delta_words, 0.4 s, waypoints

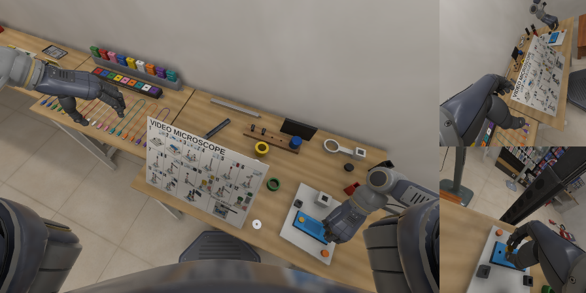R 366 687 73, 0 100 0, -67 0 -74, 12, tips 15 32 124, 24 59 125, 6 59 124, -10 43 56, -22 42 50. L -290 381 302, 0 100 0, -93 0 -36, 70, tips 15 -5 125, 21 -89 126, 4 -89 125, -12 -90 122, -27 -89 109. Base. Head 0 60. Camera 773, 0 87 49, 100 0 0

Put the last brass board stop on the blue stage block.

R right 1 down 19 near 2 ccw 1 close 12t502514496i498492498m500494498r500500500l501500500 L right 0 open 1t500500500i500501500r500500500l500500500 B500500500 E500500
